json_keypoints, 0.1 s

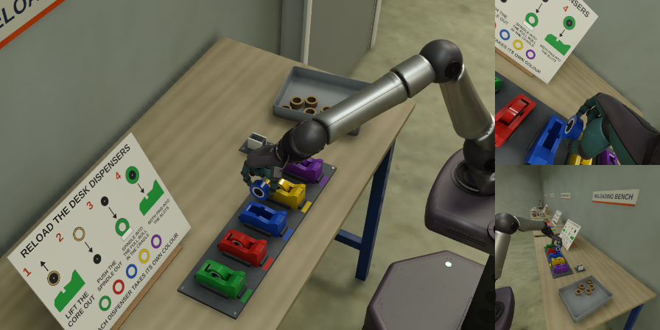R 504 408 124, 0 0 -100, 100 0 0, 27, tips 15 18 124, 15 75 125, 6 45 63, -10 42 56, -22 41 51. Base. Camera -68 1479 1440, 34 -61 -72, -87 -49 0
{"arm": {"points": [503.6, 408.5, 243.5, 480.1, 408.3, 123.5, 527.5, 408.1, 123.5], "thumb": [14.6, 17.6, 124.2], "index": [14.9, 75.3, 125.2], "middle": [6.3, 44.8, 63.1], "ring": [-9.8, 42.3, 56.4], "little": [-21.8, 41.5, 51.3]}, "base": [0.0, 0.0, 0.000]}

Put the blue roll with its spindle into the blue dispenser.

{"arm": {"points": [494.4, 423.1, 223.9, 478.3, 422.9, 103.9, 510.8, 422.8, 103.9], "thumb": [15.2, 29.5, 122.3], "index": [16.0, 64.4, 123.5], "middle": [6.3, 44.8, 63.0], "ring": [-10.0, 42.1, 56.3], "little": [-21.2, 41.0, 51.5]}, "base": [0.0, 0.2, 0.000]}
